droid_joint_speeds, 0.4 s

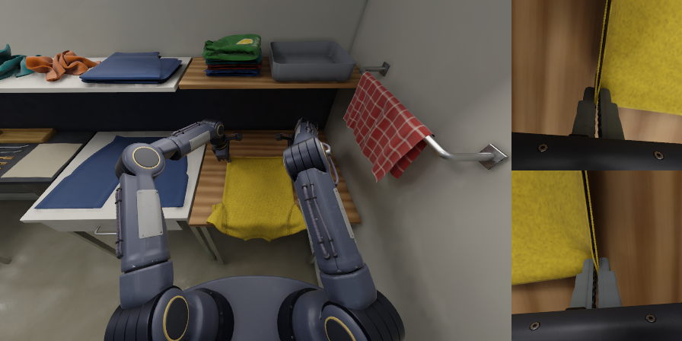R joints -23 71 -55 55 48 60 -110, 687 -157 821, 21 17 -96, 98 -4 20, 3. L joints 8 65 29 54 -44 59 -67, 687 130 819, 20 -17 -96, -98 -3 -20, 3. Torso joints 453. Base. Head 0 49. Camera 54 0 1464, 66 0 -75, 0 -100 0

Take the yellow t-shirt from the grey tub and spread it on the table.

[-0.01, -0.01, 0.00, 0.02, 0.00, -0.01, -0.01, 1.00, 0.00, -0.01, 0.00, 0.02, 0.00, -0.01, 0.01, 0.96, 0.000, 0.059, 0.000, 0.000, 0.00, 0.00]
